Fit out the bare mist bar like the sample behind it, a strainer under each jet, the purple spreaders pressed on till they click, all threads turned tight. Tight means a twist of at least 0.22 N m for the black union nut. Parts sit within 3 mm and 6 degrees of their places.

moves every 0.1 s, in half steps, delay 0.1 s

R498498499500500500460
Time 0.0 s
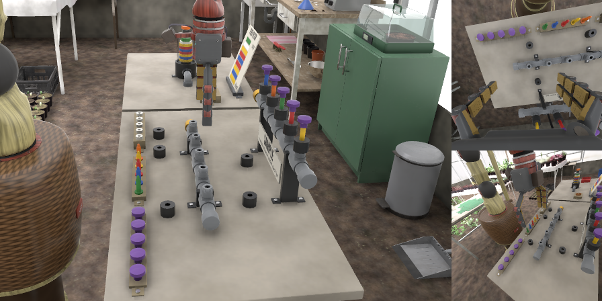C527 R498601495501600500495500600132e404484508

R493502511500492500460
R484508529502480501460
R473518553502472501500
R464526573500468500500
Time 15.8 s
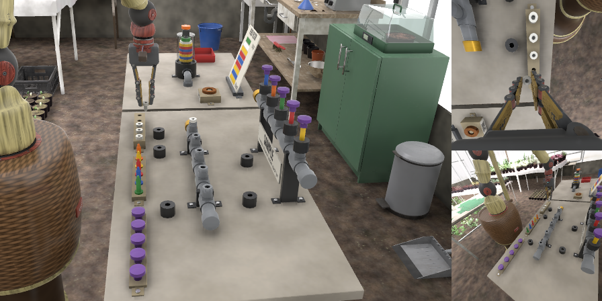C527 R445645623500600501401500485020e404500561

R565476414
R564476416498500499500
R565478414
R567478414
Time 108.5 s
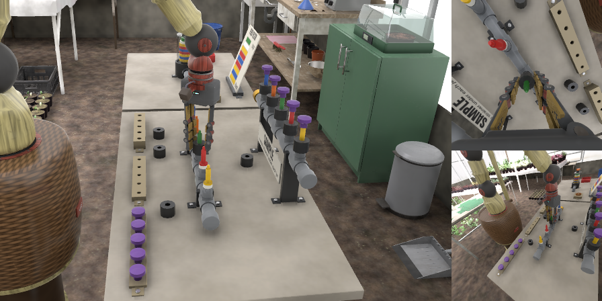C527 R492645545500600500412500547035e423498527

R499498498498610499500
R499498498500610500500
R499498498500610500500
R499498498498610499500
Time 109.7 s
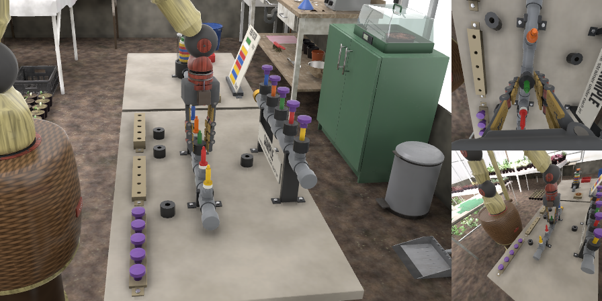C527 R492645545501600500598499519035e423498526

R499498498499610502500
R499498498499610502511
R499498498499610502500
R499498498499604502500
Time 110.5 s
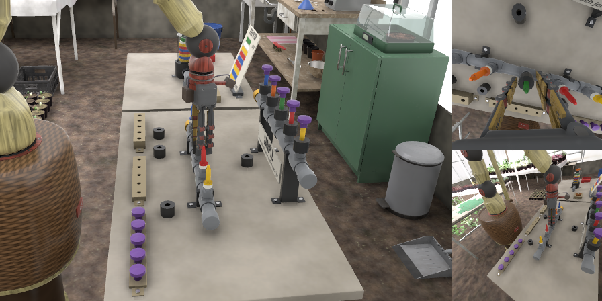C527 R492645545500600500543500410046e423499527

hold
hold
hold
hold
R499496498500452500500
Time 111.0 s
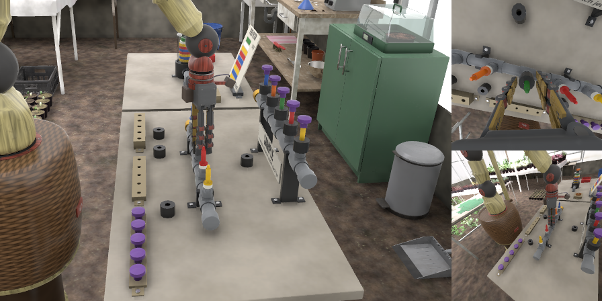C527 R492645545500600500543500410046e423498527

R499496498502406501500
R499496498502390501500
R499498498502388499500
R498498499502388499500
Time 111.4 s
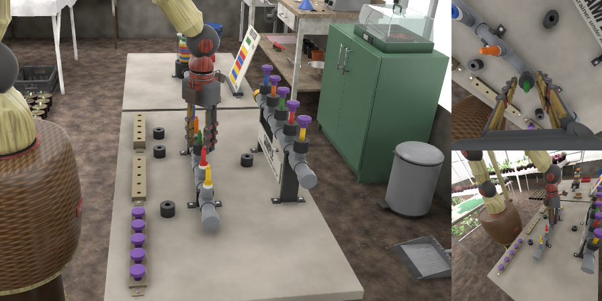C527 R492645545500600500589500454046e423498527

R496496499500388500500
R499496498500388500500
R499496498502388501500
R499498498502388501500
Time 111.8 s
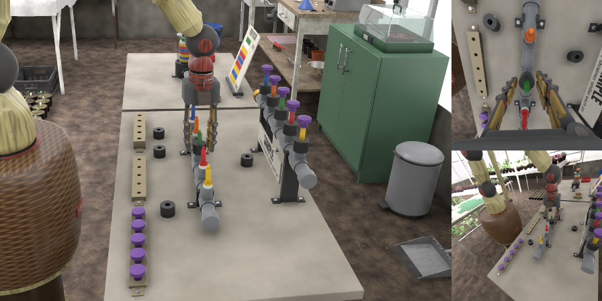C527 R492645545500600500594500535046e423498527

R499496498500388500500
R499496498500388500500
R499496498502388501500
R499498498502388501500
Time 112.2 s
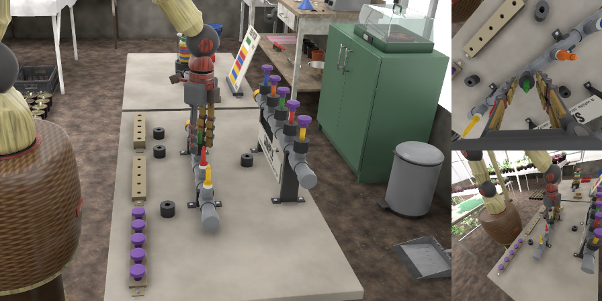C527 R492645545500600500537500593046e423498527

R499498498502388499500
R496498499502388499500
R497496497500388500500
R499496498500386500500
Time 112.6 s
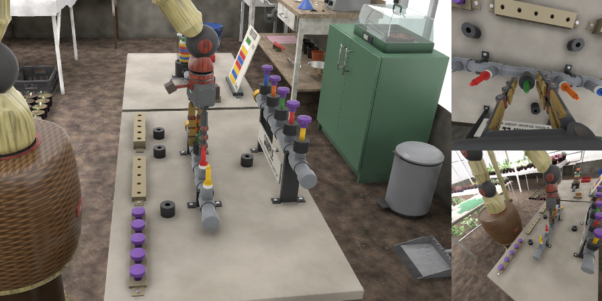C527 R492645545500600500457500590046e423498526

R498496499500388500500
R499498498502388501500
R499496498502388501500
R499496498502388499500
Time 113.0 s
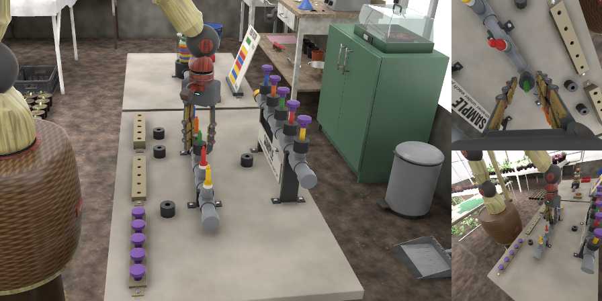C527 R492645545499600500404499528046e423499527

R498496499501388498500
R496498499500388500500
R499498498500388500500
R499498498502388501500
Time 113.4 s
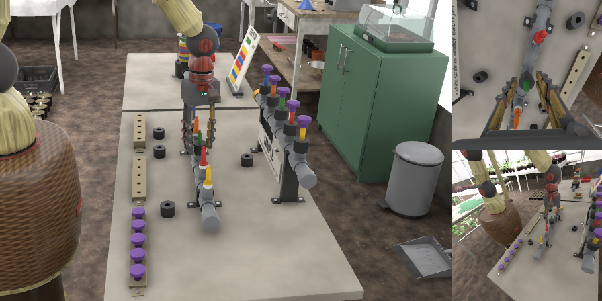C527 R492645545500600500415499448046e423499527

R499496498502390501482
R499496498502396501500
R499496498502410499500
R496496499501446498500
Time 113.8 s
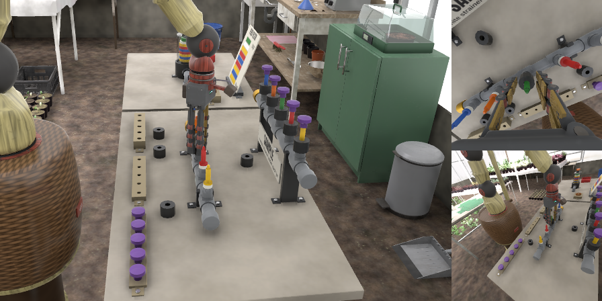C527 R492645545500600500477500403044e423499527

Re514498504
R497496497500498500500
hold
hold
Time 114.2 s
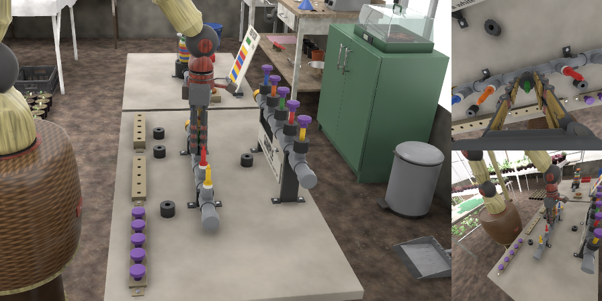C527 R492645545500600500493500400035e423498527

R497496497499500502490
hold
hold
R497496497500546500500
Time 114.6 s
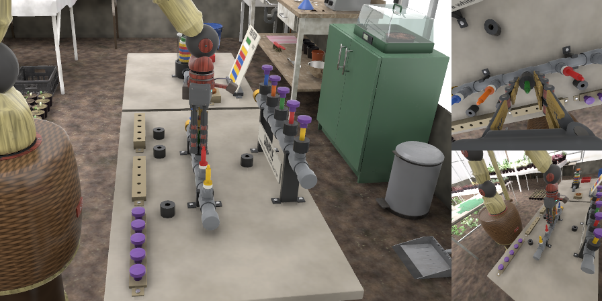C527 R492645545500600500493500400035e424498527

R497496497500592500500
R497496497500610500500
R497496497498612499500
R497496497498610501500
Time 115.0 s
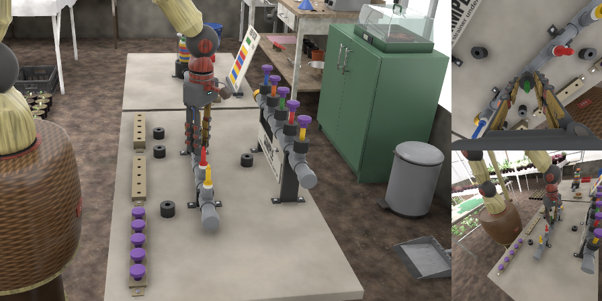C527 R492645545500600500435500424035e423498527

R497496497499610502500
R496496499499612502500
R496496499499612502500
R498496499499610502500
